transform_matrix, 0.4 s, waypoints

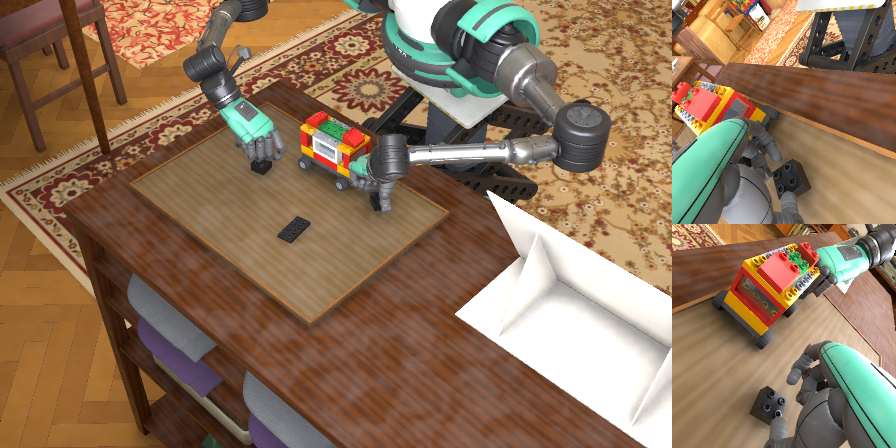R 549 41 863, 1 0 -100, -39 92 0, 23, tips 16 21 106, 17 73 108, 6 44 74, -10 40 66, -22 39 59. L 415 263 845, 0 -1 -100, 32 95 0, 21, tips 16 -22 107, 17 -72 108, 6 -44 75, -10 -41 66, -21 -39 60. Base. Camera 1163 1217 1969, -40 -59 -70, -82 57 -1
right matrix: -0.919 -0.393 0.014 0.549 -0.393 0.919 0.004 0.041 -0.014 -0.001 -1.000 0.863; gripper: 0.023; thumb: 0.016 0.021 0.106; index: 0.017 0.073 0.108; middle: 0.006 0.044 0.074; ring: -0.010 0.040 0.066; little: -0.022 0.039 0.059
left matrix: -0.946 0.323 0.003 0.415 0.323 0.946 -0.006 0.263 -0.005 -0.004 -1.000 0.845; gripper: 0.021; thumb: 0.016 -0.022 0.107; index: 0.017 -0.072 0.108; middle: 0.006 -0.044 0.075; ring: -0.010 -0.041 0.066; little: -0.021 -0.039 0.060
base: 0.000 0.000 0.000

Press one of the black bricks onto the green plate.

right matrix: -0.919 -0.393 0.013 0.549 -0.393 0.919 0.004 0.041 -0.014 -0.001 -1.000 0.863; index: 0.016 0.073 0.108; middle: 0.007 0.044 0.074; little: -0.022 0.040 0.059
left matrix: -0.946 0.323 0.005 0.416 0.323 0.946 -0.006 0.263 -0.007 -0.004 -1.000 0.840; gripper: 0.016; thumb: 0.017 -0.023 0.106; index: 0.017 -0.067 0.107; ring: -0.010 -0.040 0.066; little: -0.021 -0.039 0.059
